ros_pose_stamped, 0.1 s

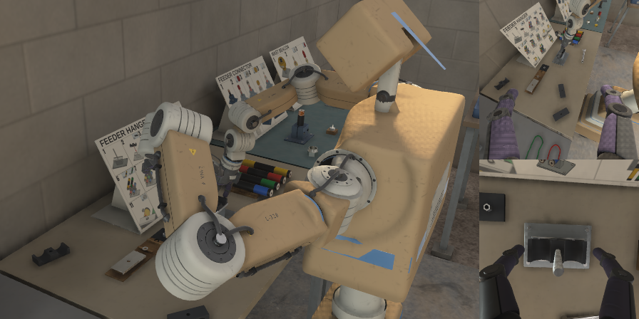R 515 -199 67, 31 -1 -95, 1 -100 1, 109, tips 0 -63 146, 0 63 147. L 343 240 403, 31 -71 -63, -91 -42 2, 126, tips 0 75 146, 0 -74 147. Base. Camera -205 1060 894, 41 -81 -43, -88 -47 4
right_pose: {position: {x: 0.5148, y: -0.1988, z: 0.0666}, orientation: {x: 0.988, y: 0.004, z: 0.157, w: 0.004}}
right_gripper: {position: 0.1092}
right_thumb: {thumb_x: 0.0000, thumb_y: -0.0633, thumb_z: 0.1459}
right_index: {index_x: 0.0000, index_y: 0.0625, index_z: 0.1470}
left_pose: {position: {x: 0.3431, y: 0.2397, z: 0.4029}, orientation: {x: 0.763, y: -0.483, z: 0.356, w: 0.240}}
left_gripper: {position: 0.1261}
left_thumb: {thumb_x: 0.0000, thumb_y: 0.0746, thumb_z: 0.1460}
left_index: {index_x: 0.0000, index_y: -0.0741, index_z: 0.1465}
base: {forward: 0.0000, left: 0.0000, turn_left: 0.000}

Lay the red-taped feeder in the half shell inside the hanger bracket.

right_pose: {position: {x: 0.5149, y: -0.1992, z: 0.0709}, orientation: {x: 0.988, y: 0.004, z: 0.157, w: 0.004}}
right_gripper: {position: 0.1060}
right_thumb: {thumb_x: 0.0000, thumb_y: -0.0569, thumb_z: 0.1459}
right_index: {index_x: 0.0000, index_y: 0.0571, index_z: 0.1465}
left_pose: {position: {x: 0.3430, y: 0.2396, z: 0.4030}, orientation: {x: 0.763, y: -0.483, z: 0.356, w: 0.240}}
